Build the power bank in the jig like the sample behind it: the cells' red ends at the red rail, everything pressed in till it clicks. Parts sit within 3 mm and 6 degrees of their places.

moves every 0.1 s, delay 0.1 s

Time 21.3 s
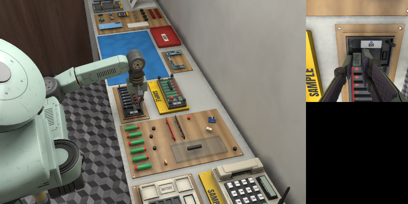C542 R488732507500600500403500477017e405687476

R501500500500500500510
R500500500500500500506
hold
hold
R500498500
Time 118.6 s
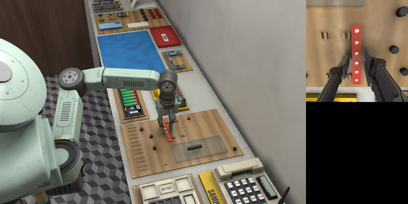C542 R519735474500600500403500477029e429678479

R500503500
hold
R500501500500500500480
hold
hold
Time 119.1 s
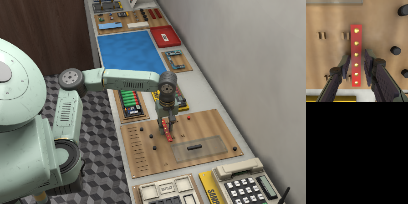C542 R519736474500600500403500477027e429679479

hold
hold
hold
hold
hold
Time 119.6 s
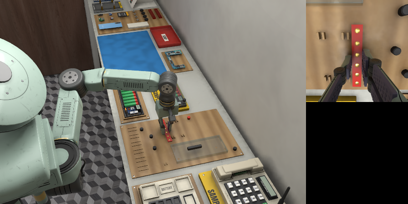C542 R519736474500600500403500477018e429679479

R500498500
R500495500
R501493500
R502492501
R505494501
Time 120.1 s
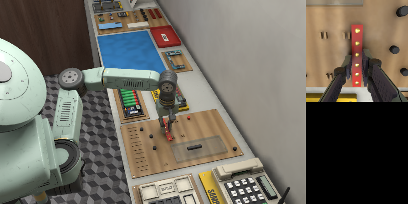C542 R520734474500600500403500477018e429678479

R508497502
R509500502
R508502502
R505503501
R503504501
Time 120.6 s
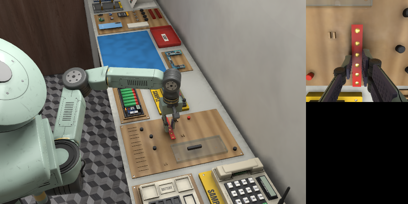C542 R523733475500600500403500477018e433678478

R501503500500500500510
R500502500500500500505
hold
hold
R500501500
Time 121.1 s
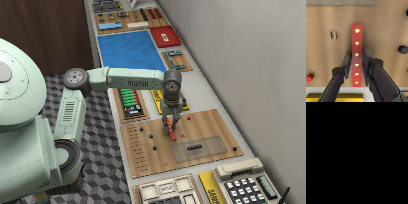C542 R524734475500600500403500477023e433679479

R500503500
R500504500
R499504500
R498502499
R497501499
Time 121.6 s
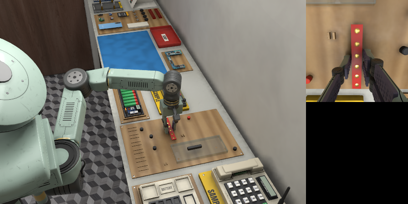C542 R523736475500600500403500477023e433679479

R496500499
R495500499
hold
R499500500
hold
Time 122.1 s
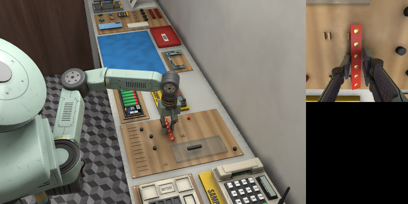C542 R522736475500600500403500477023e431679479

hold
hold
hold
hold
R501500500
R502500501
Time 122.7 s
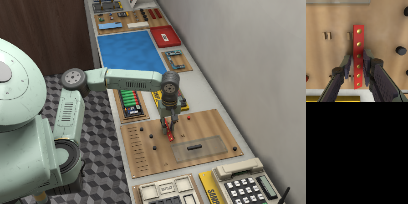C542 R522736475500600500403500477023e431679479

R503500501
R504500501
hold
R502500501
R502500501
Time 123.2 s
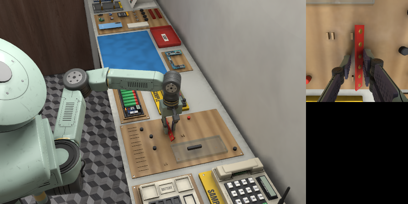C542 R523736475500600500403500477023e433679479

R503500501
R503501500
hold
R502500500
R502500501
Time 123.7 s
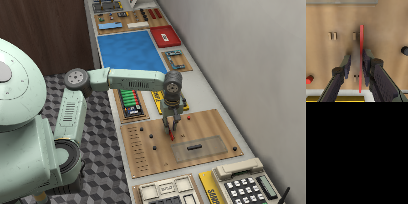C542 R524736475500600500403500477023e434679479

hold
R499500500
R498500500
R496499499
R497495499
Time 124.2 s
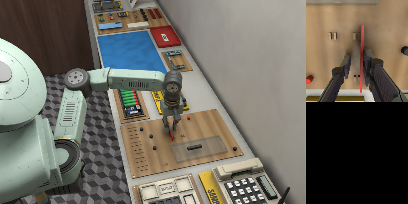C542 R524736475500600500403500477023e434679479

R498491499
R498487500
R497486499
R497487499
R497490500
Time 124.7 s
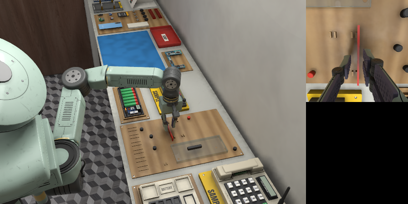C542 R523731475500600500403500477023e433677478

R498494500
hold
hold
R501500500
hold
R500504501
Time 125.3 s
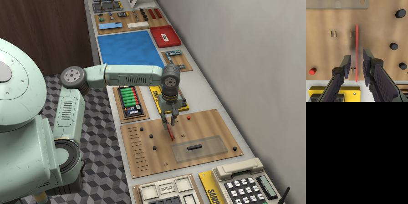C542 R522728475500600500403500477023e432676478

R500508501
R500509501
R500508500
R500506500
R500505500500500500477
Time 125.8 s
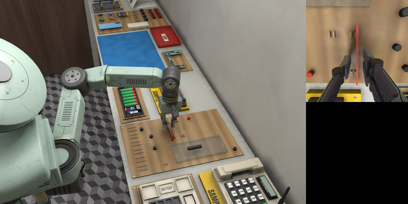C542 R522732475500600500403500477023e432677478

hold
hold
hold
hold
hold
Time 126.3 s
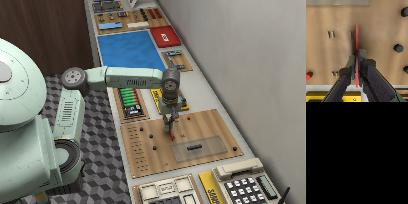C542 R522733475500600500403500477003e432678478

hold
hold
R500498500e500496499
R500490500e500491497
R499480501
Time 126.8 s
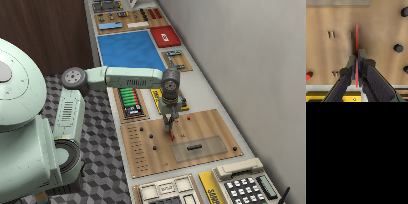C542 R522733475500600500403500477003e432677478

R495470508
R488466517
R478471533
R469483545
R463492555
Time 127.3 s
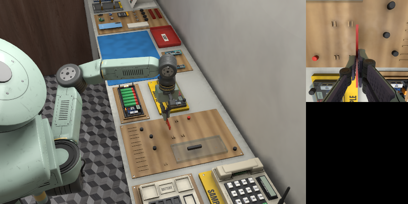C542 R518719481500600500403500477003e428672476

R461498556
R461500556
R461501556
R463502554
R465505551
